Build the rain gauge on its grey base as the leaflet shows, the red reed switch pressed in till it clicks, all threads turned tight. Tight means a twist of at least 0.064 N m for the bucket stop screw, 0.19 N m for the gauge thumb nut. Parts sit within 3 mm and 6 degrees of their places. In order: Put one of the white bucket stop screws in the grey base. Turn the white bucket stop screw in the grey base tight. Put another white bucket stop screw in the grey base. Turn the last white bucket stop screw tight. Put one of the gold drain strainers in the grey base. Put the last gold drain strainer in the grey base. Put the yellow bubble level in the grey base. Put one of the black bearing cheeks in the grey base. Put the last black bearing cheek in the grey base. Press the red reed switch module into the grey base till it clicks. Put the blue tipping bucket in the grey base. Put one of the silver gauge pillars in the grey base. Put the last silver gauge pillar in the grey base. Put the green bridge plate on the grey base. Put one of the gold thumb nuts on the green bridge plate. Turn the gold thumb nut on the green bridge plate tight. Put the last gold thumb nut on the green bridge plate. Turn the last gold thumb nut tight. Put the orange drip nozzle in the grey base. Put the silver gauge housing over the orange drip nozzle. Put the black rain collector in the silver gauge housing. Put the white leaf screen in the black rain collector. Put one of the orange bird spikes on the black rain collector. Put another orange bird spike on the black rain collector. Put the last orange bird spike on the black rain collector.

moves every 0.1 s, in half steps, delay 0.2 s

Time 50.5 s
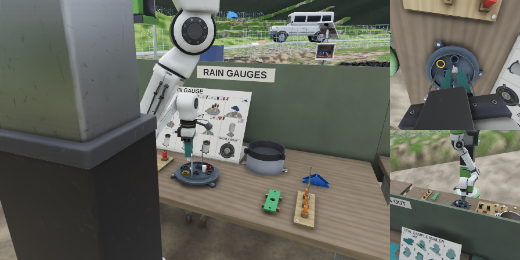C519 R493615506500600500510500600016e455574434

R500526500
R500520500
R500512500
R500506500
hold
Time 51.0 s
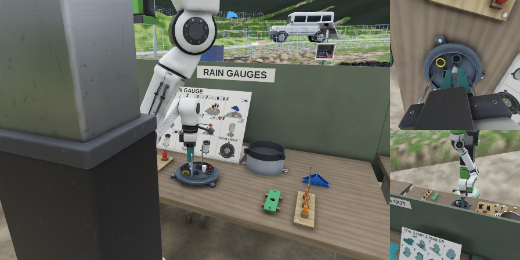C519 R495620505500600500503500600016e456575432

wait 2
R500502500
R501506498
R501508498
R500508500
R500508500
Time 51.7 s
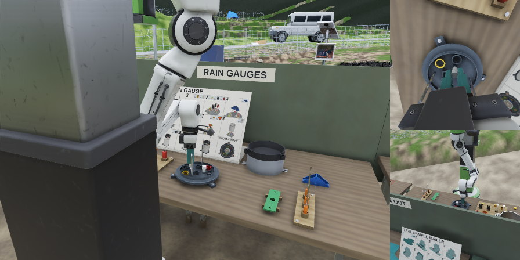C519 R495622505500600500503500600016e456574432

R500510500
R498508499
hold
R500500500
hold
